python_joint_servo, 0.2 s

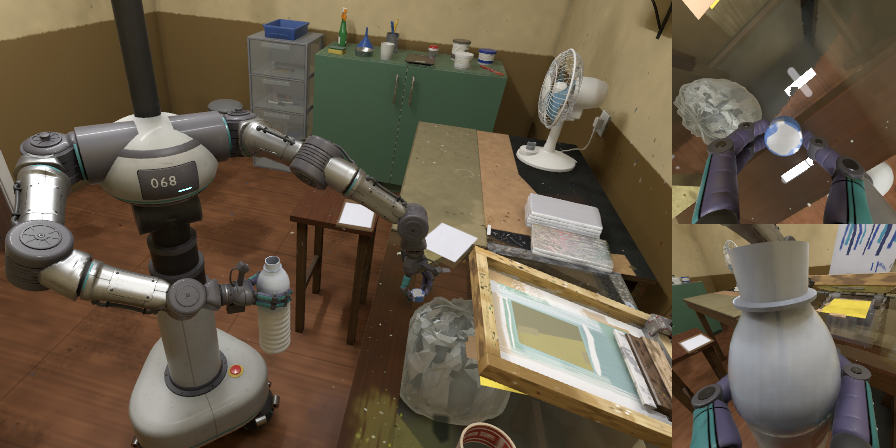R joints 80 15 72 80 26 -20 -37, 370 124 106, 9 98 -17, 100 -9 0, 39, tips 0 -26 95, 8 24 96, -8 25 96. L joints 98 13 -44 49 55 -49 39, 439 410 26, 21 11 -97, 2 -99 -10, 24, tips 0 18 96, 8 -17 97, -8 -17 97. Torso joints 235. Camera 905 -120 641, -70 46 -55, 51 86 6
right.servo_j([1.400, 0.270, 1.262, 1.403, 0.451, -0.357, -0.643])
right.gripper.move(0.039)
right.move_thumb(0.000, -0.026, 0.095)
right.move_index(0.008, 0.024, 0.096)
right.move_middle(-0.008, 0.025, 0.096)
left.servo_j([1.713, 0.223, -0.761, 0.853, 0.955, -0.863, 0.685])
left.gripper.move(0.024)
left.move_thumb(0.000, 0.018, 0.096)
left.move_index(0.008, -0.017, 0.097)
left.move_middle(-0.008, -0.017, 0.097)
torso.move(0.235)

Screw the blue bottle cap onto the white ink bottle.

right.servo_j([1.404, 0.272, 1.261, 1.407, 0.451, -0.354, -0.641])
right.gripper.move(0.024)
right.move_thumb(0.000, 0.002, 0.085)
right.move_index(0.008, -0.002, 0.088)
right.move_middle(-0.008, -0.002, 0.088)
left.servo_j([1.963, 0.137, -0.681, 1.261, 1.087, -0.568, 0.426])
left.gripper.move(0.009)
left.move_thumb(0.000, 0.007, 0.092)
left.move_index(0.008, -0.008, 0.095)
left.move_middle(-0.008, -0.009, 0.094)
